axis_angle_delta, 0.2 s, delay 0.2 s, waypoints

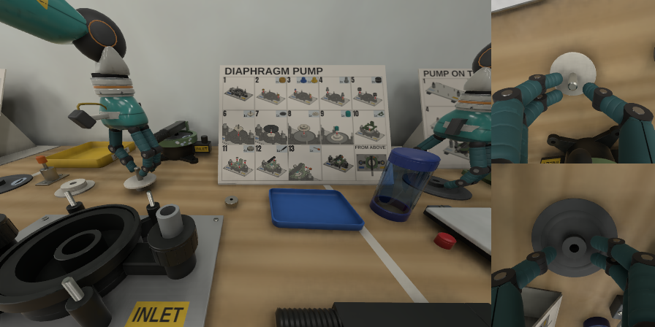R 535 -450 28, 1 0 -100, -96 -26 -1, 40, tips 0 -29 145, 12 29 146, -12 29 146. L 529 238 53, -1 -1 -100, 27 96 -1, 23, tips 0 20 145, 12 -20 146, -12 -20 146. Base. Head 0 25. Camera 200 0 215, 91 0 -42, 0 -100 0

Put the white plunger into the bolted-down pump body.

right position: -0.1 -0.1 -0.8; rotation: -0.55 0.48 -0.68 0.9; gripper: 3.7; thumb: 0.0 0.4 0.0; index: 0.0 -0.4 0.0; middle: 0.0 -0.5 0.0
left position: 0.0 0.0 -0.6; rotation: -0.10 -0.98 0.15 0.1; gripper: 2.0; thumb: 0.0 -0.4 0.0; index: 0.0 0.4 0.0; middle: 0.0 0.4 0.0
head: 0.1 0.0
